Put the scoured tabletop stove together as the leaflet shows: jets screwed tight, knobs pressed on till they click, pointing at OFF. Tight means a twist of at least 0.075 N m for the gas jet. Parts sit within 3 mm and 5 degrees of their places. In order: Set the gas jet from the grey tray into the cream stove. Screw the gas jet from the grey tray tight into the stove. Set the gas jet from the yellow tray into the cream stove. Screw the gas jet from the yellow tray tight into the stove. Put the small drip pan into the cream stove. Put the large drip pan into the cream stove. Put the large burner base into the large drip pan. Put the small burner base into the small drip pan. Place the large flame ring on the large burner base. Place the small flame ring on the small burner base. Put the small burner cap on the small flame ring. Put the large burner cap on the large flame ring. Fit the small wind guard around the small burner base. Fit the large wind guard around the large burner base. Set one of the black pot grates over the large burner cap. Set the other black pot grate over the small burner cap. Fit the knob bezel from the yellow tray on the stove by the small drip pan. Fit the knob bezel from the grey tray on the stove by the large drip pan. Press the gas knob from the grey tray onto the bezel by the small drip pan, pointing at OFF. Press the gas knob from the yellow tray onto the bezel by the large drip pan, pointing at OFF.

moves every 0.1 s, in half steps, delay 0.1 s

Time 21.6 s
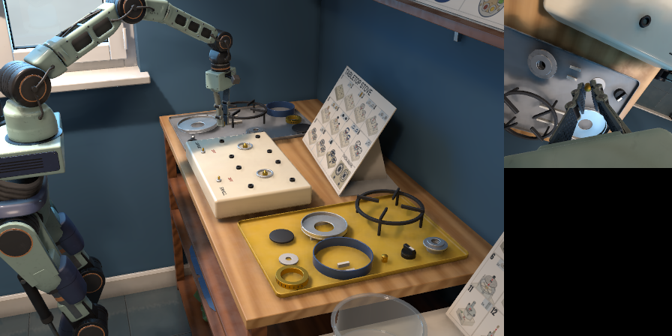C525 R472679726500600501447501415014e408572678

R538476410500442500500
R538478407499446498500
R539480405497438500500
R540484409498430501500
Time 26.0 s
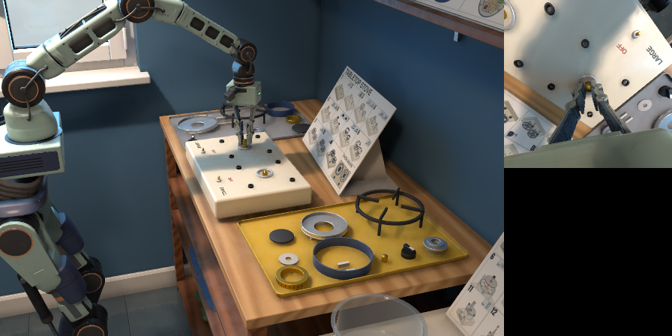C525 R491676681500600501408500538014e421564649

R502502499498610501500
R500502500500610500500
R500502500499608498500
R500502500500608500500
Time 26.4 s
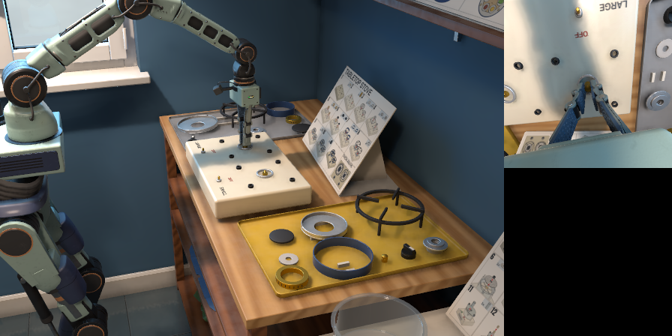C525 R491676681500600500467500594014e418565655

R500502500500610500500
R500502500500610500500
R500502500500608500500
R500502500500608500500
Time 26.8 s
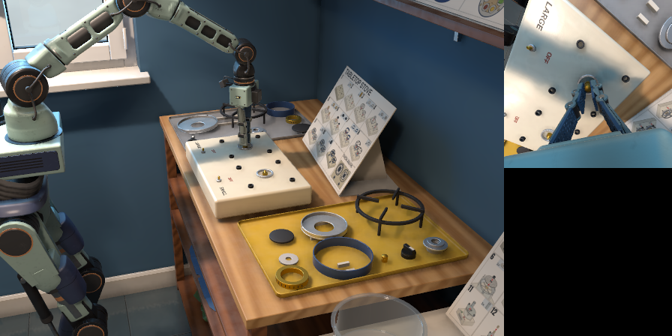C525 R491676681500600500548500588014e416566661

R500502500500608500500
R500502500500610500500
R500502500499608498500
R500502500500608500500
